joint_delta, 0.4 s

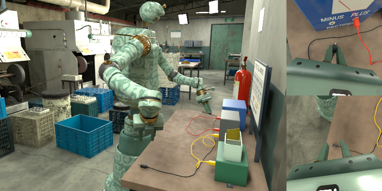R joints -40 63 42 70 137 -126 -98, 162 -621 135, -12 48 -87, 97 25 0, 36. L joints 39 23 -61 94 50 -75 42, 488 45 54, 39 -31 -87, -60 -80 1, 13. Torso joints 366. Base. Camera 284 -1446 510, -16 96 -23, 99 16 0

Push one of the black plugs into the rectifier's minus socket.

L480419531460403414693487 B500500500
